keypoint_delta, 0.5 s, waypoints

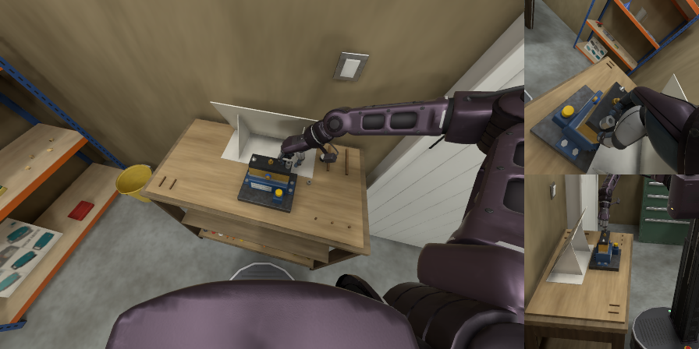R 87 457 337, 1 100 0, -98 1 21, 19, tips 13 17 105, 13 61 105, 5 36 62, -8 34 55, -18 33 50. Base. Head 0 57. Camera 653, 0 84 54, 100 0 0

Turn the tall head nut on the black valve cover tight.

R502500501493499520504499480t500499500i500500500m500500500r500500500l500500500 B500500500 E500500
